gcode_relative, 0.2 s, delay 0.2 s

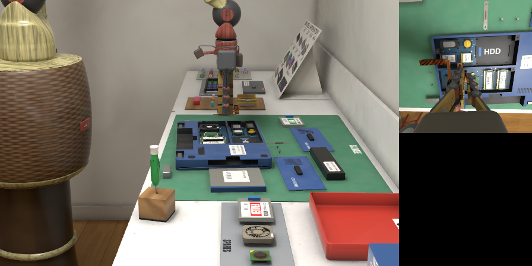R 593 134 90, -1 -1 -100, 27 -96 1, 3. Base. Camera 939 -1522 511, -24 93 -28, 97 25 -1

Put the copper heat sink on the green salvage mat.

G91 G1 X26.4 Y37.3 Z-2.2 A0.0 B0.0 C0.0 S0.0
